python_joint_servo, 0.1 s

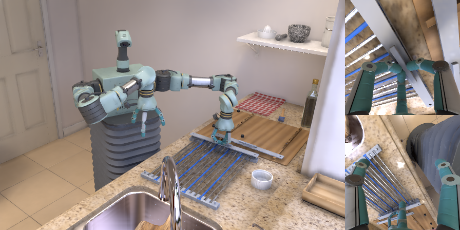R joints 99 14 -70 121 -119 131 99, 334 -18 442, 0 0 -100, -80 60 0, 142, tips 0 -82 147, 71 41 147, -71 41 147. L joints 81 69 -80 114 -126 109 125, 423 364 289, 1 -6 -100, -43 90 -5, 8, tips 0 18 133, 8 -6 130, -5 -6 131. Torso joints 371. Base. Camera 1557 -613 1128, -78 47 -42, 50 86 2
right.servo_j([1.729, 0.252, -1.220, 2.104, -2.070, 2.295, 1.725])
right.gripper.move(0.142)
right.move_thumb(0.000, -0.082, 0.147)
right.move_index(0.071, 0.041, 0.147)
right.move_middle(-0.071, 0.041, 0.147)
left.servo_j([1.416, 1.208, -1.400, 1.988, -2.195, 1.910, 2.178])
left.gripper.move(0.008)
left.move_thumb(0.000, 0.018, 0.133)
left.move_index(0.008, -0.006, 0.130)
left.move_middle(-0.005, -0.006, 0.131)
torso.move(0.371)
base.move(0.000, 0.000, 0.000)

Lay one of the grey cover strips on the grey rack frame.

left.servo_j([1.409, 1.209, -1.400, 1.985, -2.196, 1.903, 2.179])
left.gripper.move(0.000)
left.move_thumb(0.000, 0.005, 0.125)
left.move_index(0.008, 0.003, 0.127)
left.move_middle(-0.002, 0.006, 0.125)
